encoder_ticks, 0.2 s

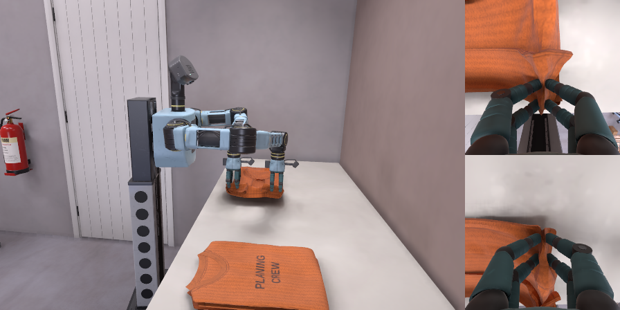R joints 95 36 -101 96 -87 82 -18, 489 -135 86, 0 -1 -100, -21 -98 1, 2, tips 18 -8 131, 19 10 131, -19 10 131, -19 -9 132. L joints 96 0 -99 104 -87 79 1, 302 -94 86, 0 -1 -100, -22 -98 1, 2, tips 19 10 128, 19 -7 127, -19 -9 128, -19 9 128. Torso joints 647. Base. Camera 213 -1352 544, 6 97 -24, 100 -6 1
3128,2459,900,3140,1053,2983,1840,2,18,-8,131,19,10,131,-19,10,131,-19,-9,132,3136,2046,923,3236,1058,2952,2064,2,19,10,128,19,-7,127,-19,-9,128,-19,9,128,647,0,0,2048

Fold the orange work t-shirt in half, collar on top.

3156,2458,914,3136,1078,3024,1846,0,18,20,112,19,-30,99,-19,-30,100,-19,32,98,3157,2062,959,3245,1088,2970,2046,0,19,-12,115,19,24,104,-19,25,104,-19,-25,104,646,0,0,2048
